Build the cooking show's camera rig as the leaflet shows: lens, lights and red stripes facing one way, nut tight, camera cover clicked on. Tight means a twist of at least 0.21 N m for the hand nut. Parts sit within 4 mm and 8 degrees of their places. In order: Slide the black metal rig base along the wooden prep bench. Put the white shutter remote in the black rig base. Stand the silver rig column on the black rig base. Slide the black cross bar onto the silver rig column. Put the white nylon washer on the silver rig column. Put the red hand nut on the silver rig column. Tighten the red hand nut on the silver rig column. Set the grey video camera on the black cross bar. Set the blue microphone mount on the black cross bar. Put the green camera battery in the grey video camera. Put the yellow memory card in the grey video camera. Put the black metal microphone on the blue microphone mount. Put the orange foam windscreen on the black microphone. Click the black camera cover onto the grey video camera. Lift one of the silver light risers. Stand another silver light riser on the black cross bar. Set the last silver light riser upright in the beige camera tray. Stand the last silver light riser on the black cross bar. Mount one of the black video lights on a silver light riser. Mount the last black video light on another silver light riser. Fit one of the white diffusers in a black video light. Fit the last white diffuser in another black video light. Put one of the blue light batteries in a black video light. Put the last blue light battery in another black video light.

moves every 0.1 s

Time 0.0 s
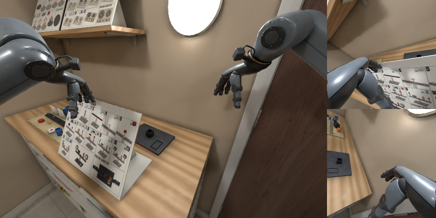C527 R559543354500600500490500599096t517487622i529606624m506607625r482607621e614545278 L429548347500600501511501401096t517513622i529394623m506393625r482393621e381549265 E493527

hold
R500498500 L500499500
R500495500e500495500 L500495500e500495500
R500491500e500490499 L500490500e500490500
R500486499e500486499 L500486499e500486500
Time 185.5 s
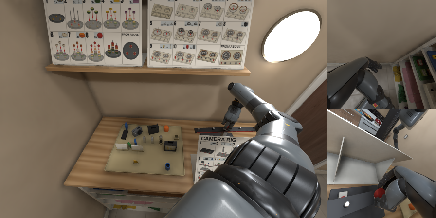C542 R602649371499600500434499425025t517522623i525562624m506565624r487540565e592579312 L409733217542560568581441503096t517513622i529394623m506393625r482393621e466622169 E460542

Rt501509499i500496499r500500497
Rt501510498i500495499m500495498r500500497
Rt501511498r500500497
Rt501512498i499493498m500493498r500500497
R499500500500506500500r500500497
R498500501500518499500
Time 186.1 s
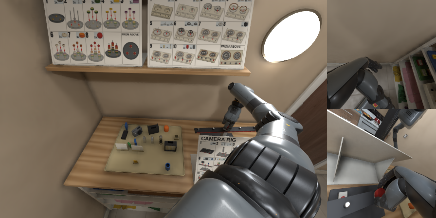C542 R602649371499600500431499428024t517523623i525562624m506565625r487541560e592579311 L409733217542560568581441503096t517513622i529394623m506393625r482393621e466622169 E460542

R498500501500531498500t501513497r500501497
R498500501500545499500
R499501501501554500500t501514497i499493498m500493498
R500500501501556500500t501515497i499492498m500492497r500501499e528500449
R501500501500557500500
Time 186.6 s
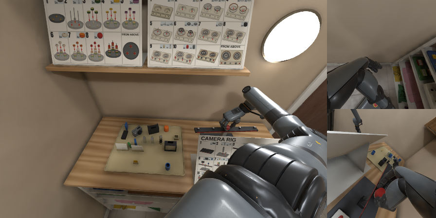C542 R601650372502600500400502504023t516524623i525561625m506565625r487542557e603580293 L409733217542560568581441502096t517513622i529394623m506393625r482393621e466623169 E460542

R501500502500558500500r500501499
R501500502501555500500e515494448
R501501501501550500500
R501500500501545501500e502506464
R501500500501538500500e495520470
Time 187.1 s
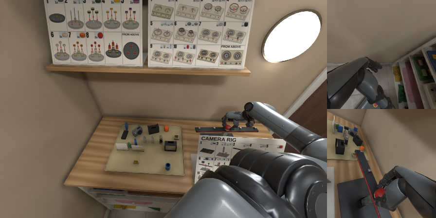C542 R601650373500600498448502585023t516524623i525561625m506565625r486543556e610578268 L409733217542560568581441503096t517513622i529394623m506393625r482393621e466622169 E460542

R501500501501536500500e493521477
R501500501501538500500
R501500500500543500500e482535485
R501500500500550500500
R502500500500555499500
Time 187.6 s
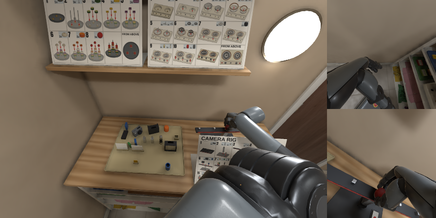C542 R601650373499600498514502599023t516524623i525561625m506565625r486543556e601595259 L409733217542560568581441503096t517513622i529394623m506393625r482393621e466622169 E460542

R502500500500557499500
R502500500500557499500
R502500500500557499500
R501500499499551499500e470519540
R500500499499537499500
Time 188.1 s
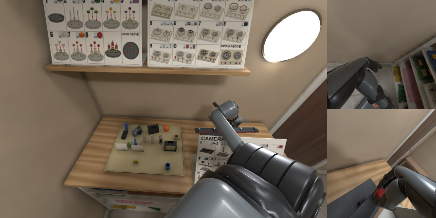C542 R602650373498600501596501527023t516524623i525561625m506565625r486543556e583614275 L409733217542560568581441503096t517513622i529394623m506393625r482393621e466622169 E460542

R500500499499522499500
R500500499499509499500
R500499499499502500500
hold
hold
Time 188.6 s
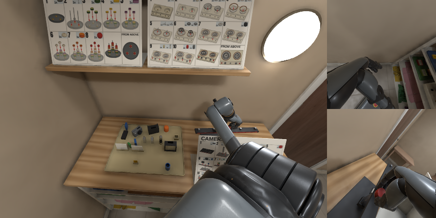C542 R602650372499600500600501507023t516524623i525561625m506565625r486543556e579615280 L409733217542560568581441503096t517513622i529394623m506393625r482393621e466622169 E460542

Rt501509499i500496499m500495499
Rt500501500i500499500m500499500
Rt500499500i500501500m500501500
Rt500499500i500502500m500502500
Rt500498500i500502500m500502500
Rt500498500i500502500m500503500
Rt500493499i501510499m500507499r500499503
Rt501495500i501510500r500498506
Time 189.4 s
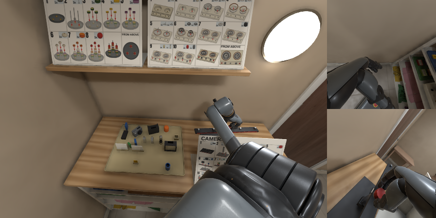C542 R602650372499600500600501508036t516518623i525568625m506571625r487542557e580615280 L409733217542560568581441503096t517513622i529394623m506393625r482393621e466623169 E460542

Rt501498500i501508500r500498508
Rt501502500
R500501500500495499500t500504500r500500505
R499501499500483499500t500503500r500500503
R499501498500469499500
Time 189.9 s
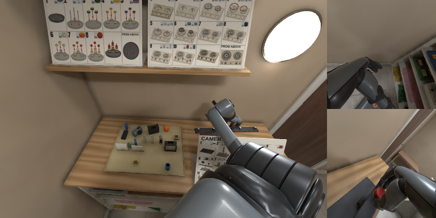C542 R602650372500600499597500525039t517519624i526574625m506574624r487540566e582614277 L409733217542560568581441503096t517513622i529394623m506393625r482393621e466622169 E460542

R500500499500456499500e530482463
R500499499500448500500
R500499499501445501500e534467465
R500499500501444501500
R499499501501444501500
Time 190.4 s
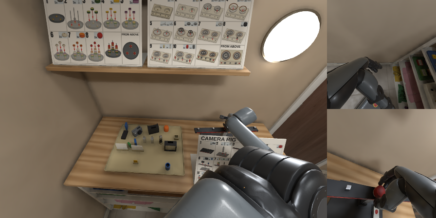C542 R601651372501600499531501595038t517520624i526574625m506574624r487540566e598599260 L409733217542560568581441502096t517513622i529394623m506393625r482393621e466622169 E460542

R499498501501448501500
R500499500501454501500
R500499500501459501500
R500499500500461501500e509476522
R500498501500459500500e497505523
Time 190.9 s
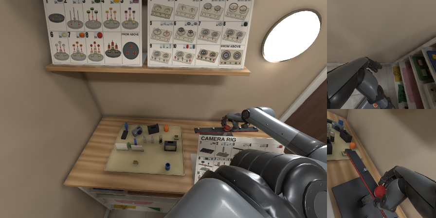C542 R602650372501600500451501587038t517520624i526574625m506574624r487540566e611577266 L409733217542560568581441502096t517513622i529394623m506393625r482393621e466622169 E460542

R499498501501455501500e491518528
R499499500500451501500
R499499500500448501500
R499499500499445501500
R499499500499444500500
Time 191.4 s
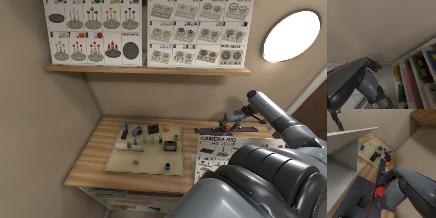C542 R601651372500600501400500510038t517520624i526574625m506574624r487540566e604582287 L409733217542560568581441503096t517513622i529394623m506393625r482393621e466622169 E460542

R499498501500444500500t500503500i500497500m500497501e477490557
R500497500500444500500t500504499i500497499m500499500
R501496499499449500500t500501500i500498500
R501497499499462500500t500502500i500498500m500499500
R501498500499475499500t500506499i500497499m500496499r500500499
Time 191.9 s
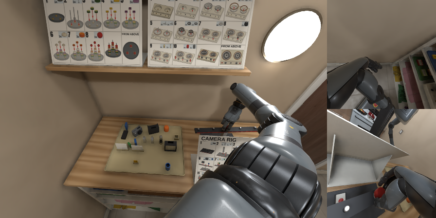C542 R601650371499600500429499430034t517522623i526571625m506572624r487540566e593579310 L409733217542560568581441503096t517513622i529394623m506393625r482393621e466622169 E460542

R501499500499488499500t501512498i500494499m500494499r500500497
Rt501515497i499493499m500493498
Rt501511498r500500497
R499499499500500500500i500495499m500493499r500500497
Rt501510498i500494499
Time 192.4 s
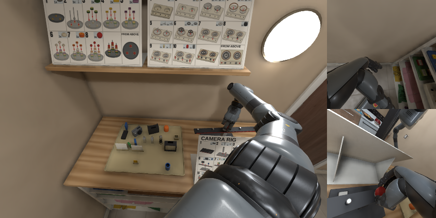C542 R601650371499600500433499425024t517527623i525566624m506569624r487540562e591580312 L409733217542560568581441503096t517513622i529394623m506393625r482393621e466622169 E460542

Rt501511497m500493498r500500497
Rt501513497i500494499m500492498r500500497
hold
R499499500500503500500t501514497r500501498
R498499501500515499500i500494498r500501498
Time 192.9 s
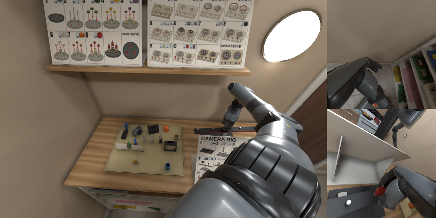C542 R601650371499600500430499429023t517527623i525565624m506568624r487541558e592580311 L409733217542560568581441503096t517513622i529394623m506393625r482393621e466622169 E460542

R498500501501529498500t501515496m500492497
R498500501501542499500r500501499
R499500500500552500500e526499461
R499500500500556500500
R500500501500557500500
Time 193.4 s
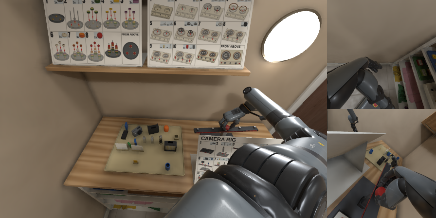C542 R600650372501600499400501510023t517527623i525565624m506568624r487542557e603580294 L409733217542560568581441503096t517513622i529394623m506393625r482393621e466622169 E460542

R500500502500557500500
R501500501500555500500
R501500501501551500500e513488456
R500500501501546500500e507494464
R499499501501540500500e497514469
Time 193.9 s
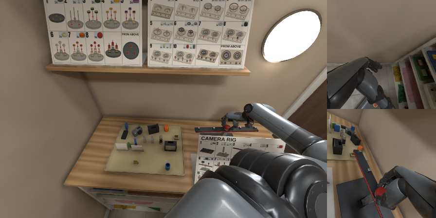C542 R601650372500600498451501587023t517527623i525565624m506568624r487542557e610577269 L409733217542560568581441503096t517513622i529394623m506393625r482393621e466623169 E460542

R500499501500537500500e492523475
R500499501500538499500e488527479
R499500500501542499500
R499500500501549499500
R500500500500555499500
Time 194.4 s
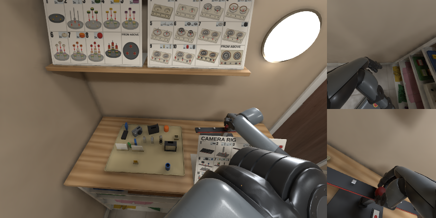C542 R601651373499600499531501595023t517527623i525565624m506568624r487542557e602595259 L409733217542560568581441503096t517513622i529394623m506393625r482393621e466622169 E460542

R501500500499557499500
R501500500499557499500
R501500500499557499500e467529538
R501499499499553499500
R500499499499540499500
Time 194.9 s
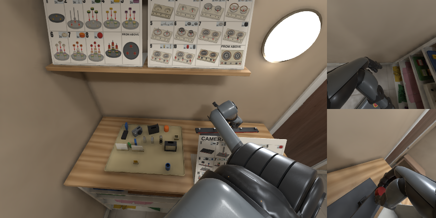C542 R602651372498600501597501523023t517527623i525565624m506568624r487542557e583614273 L409733217542560568581441503096t517513622i529394623m506393625r482393621e466622169 E460542

R499499499498525499500
R499499499498512499500
hold
hold
Rt501513496i500495499r500501499
Rt500506499i500498500m500497499r500501500
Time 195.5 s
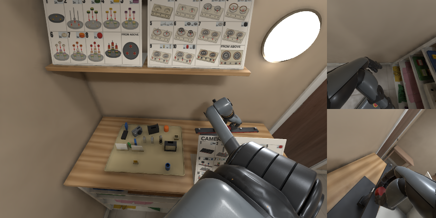C542 R601651372499600500600501507023t517527623i525565624m506568624r486542557e578616280 L409733217542560568581441503096t517513622i529394623m506393625r482393621e466622169 E460542

Rt500499500i500501500m500501500r500499500
Rt500499500r500499501
Rt500499500i500502500m500502500
Rt500498500i500502500m500502500
Rt500496500i500504500m500504500
Rt500494500i501506500m500504500r500499504
Rr500499505
Rt500498500m500501500r500499505
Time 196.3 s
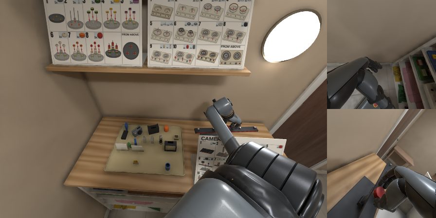C542 R601650372499600500600501507037t517520624i526573624m506574624r487541561e579616280 L409733217542560568581441503096t517513622i529394623m506393625r482393621e466622169 E460542

Ri500502500r500499505
R501500500500491500500r500499504
R501500499500479499500r500500503e517493480
R501500499501465499500r500500502
R500499499501453500500
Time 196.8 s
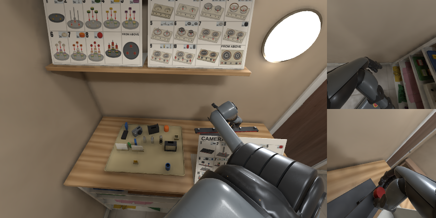C542 R602651372501600500589500546038t517520624i526574624m506574624r487540566e585613272 L409733217542560568581441503096t517513622i529394623m506393625r482393621e466622169 E460542

R500499499500446500500e533473462
R499499500500445500500
R499499500501445501500
R499499500501445501500
R499499500501449501500
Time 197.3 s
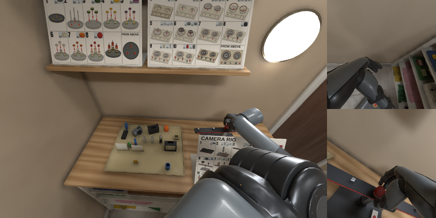C542 R601650372501600499516500599038t517520624i526574624m506574624r487540567e602594259 L409733217542560568581441502096t517513622i529394623m506393625r482393621e466622169 E460542

R501499500501455501500
R501499500500460501500
R500499501500461501500e506483522
R499499501500458501500e496506526
R499498500500454501500
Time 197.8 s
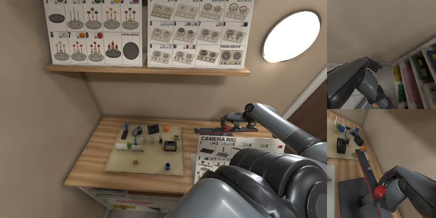C542 R602651372501600500433501574038t517520624i526574624m506574624r487540567e609580269 L409733217542560568581441502096t517513622i529394623m506393625r482393621e466623169 E460542

R499499500500450501500
R499499500500447501500
R499499500499445501500
R499499500499444501500
R499498500499444500500t500501500i500501500
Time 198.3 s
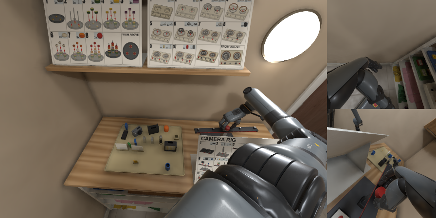C542 R601651372500600501400500493038t517520624i526574624m506574624r487540567e601582295 L409733217542560568581441503096t517513622i529394623m506393625r482393621e466623169 E460542

R500498500500444500500t501510499i500496500m500495499r500500499
R501497500499452500500t500502500i500499500m500498500r500501500
R500497499499466499500t500507499i500497500m500497499
R499499499499480499500t501515496i500494499m500494498r500500498e494494511
R500499499500491500500t502528491i499487497m500488496r500500497
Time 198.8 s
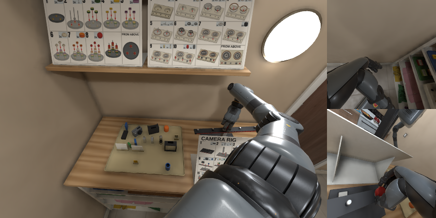C542 R601650371500600500432500427027t517527623i526571624m506570623r487541566e592579311 L409733217542560568581441503096t517513622i529394623m506393625r482393621e466622169 E460542

Rt503532487i499485496m500485495
Rm500485494r500500497
Rt503531487i499485496m500481493r500500497
Rm500480493
Rr500500497
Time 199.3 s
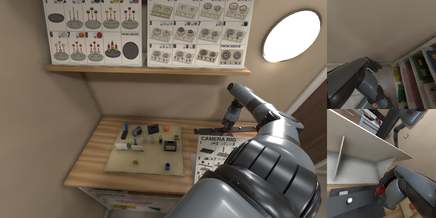C542 R601650371499600500434500425021t517530622i525566624m506569624r487541561e592579311 L409733217542560568581441503096t517513622i529394623m506393625r482393621e466622169 E460542

hold
hold
R497499500499512499500t503532486r500501498
R496499500499526498500
R496499500500539499500
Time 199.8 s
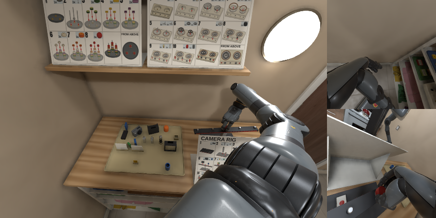C542 R601650371501600499417501445021t517530623i525565624m506569624r487542558e594579309 L409733217542560568581441503096t517513622i529394623m506393625r482393621e466622169 E460542

R497499500501549500500r500501498
R497499501500554500500
R498499502500555500500e525499450
R498499502500555500500
R499499501501554500500
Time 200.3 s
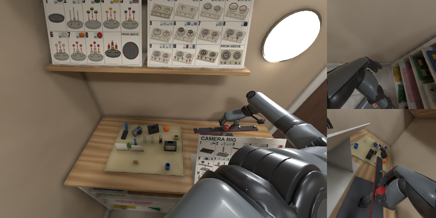C542 R600650372501600498405501532021t517530623i525565624m506569624r486542556e606579285 L409733217542560568581441503096t517513622i529394623m506393625r482393621e466622169 E460542

R500499501501550500500e514489454
R500499501501545500500e509491463
R500499501501535501500e502504471
R500498501501524501500e497514479
R500498502500513500500
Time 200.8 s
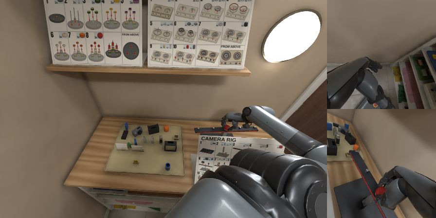C542 R601651372499600499454500589021t517530623i525565624m506569624r486542556e610579266 L409733217542560568581441503096t517513622i529394623m506393625r482393621e466622169 E460542

hold
hold
R500498501500500500500
hold
R500498501500502500500
R501499502500511499500
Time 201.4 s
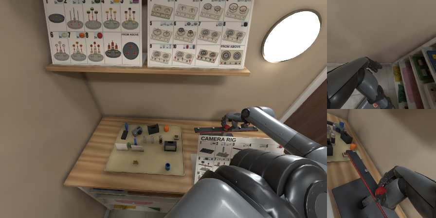C542 R601651372500600499457500590021t517529623i525565624m506569624r486542556e609580265 L409733217542560568581441503096t517513622i529394623m506393625r482393621e466622169 E460542

R502499503500523499500e497508489
R502499503501533499500
R501498503501537500500
R500498503500528500500
R500498503500515500500
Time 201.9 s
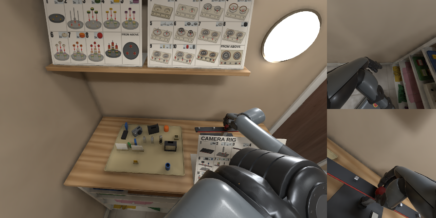C542 R601651373500600500511500599021t517529623i525565624m506568624r486542556e605590260 L409733217542560568581441503096t517513622i529394623m506393625r482393621e466622169 E460542

R500498502500509499500
R500498502500507499500
R501498501500506500500
R501498501500507500500
R501499502500513500500
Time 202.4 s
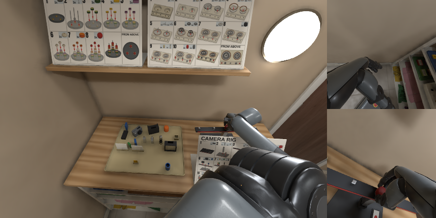C542 R601651373500600500526500597021t517529623i525565624m506568624r486542556e602594259 L409733217542560568581441503096t517513622i529394623m506393625r482393621e466622169 E460542

R501499501500518499500
R501499501500520499500
R501499501499521500500
R501499501499522500500
R501499500500522499500
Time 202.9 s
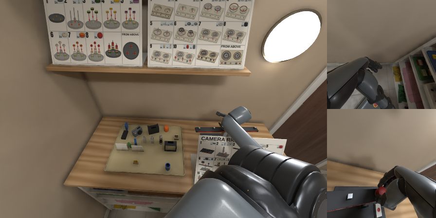C542 R601651373500600500561500579021t517529623i525565624m506568624r486542556e595604262 L409733217542560568581441503096t517513622i529394623m506393625r482393621e466622169 E460542

R501499500500521499500
R502499499499521500500
R502499499499521500500e490509515
R501499499499521500500
R501499499499521500500
